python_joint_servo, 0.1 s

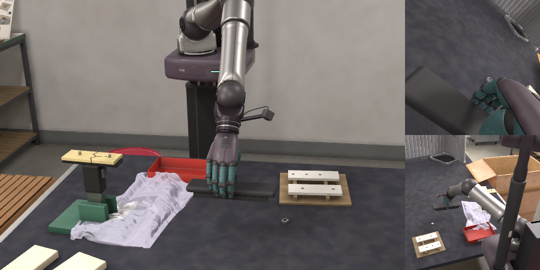R joints -37 70 -27 62 23 18 13, 719 264 124, 0 1 -100, 100 5 0, 51, tips 15 14 124, 20 80 125, 3 80 125, -13 80 122, -28 78 109. Torso joints 752. Camera 2040 571 791, -90 -26 -36, -26 96 -4
arm.servo_j([-0.654, 1.230, -0.475, 1.074, 0.395, 0.313, 0.234])
arm.gripper.move(0.051)
arm.move_thumb(0.015, 0.014, 0.124)
arm.move_index(0.020, 0.080, 0.125)
arm.move_middle(0.003, 0.080, 0.125)
arm.move_ring(-0.013, 0.080, 0.122)
arm.move_little(-0.028, 0.078, 0.109)
torso.move(0.752)

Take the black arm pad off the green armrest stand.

arm.servo_j([-0.645, 1.365, -0.465, 1.000, 0.404, 0.252, 0.265])
arm.gripper.move(0.036)
arm.move_thumb(0.015, 0.064, 0.105)
arm.move_index(0.020, 0.052, 0.118)
arm.move_middle(0.004, 0.064, 0.121)
arm.move_ring(-0.012, 0.073, 0.121)
arm.move_little(-0.027, 0.075, 0.109)
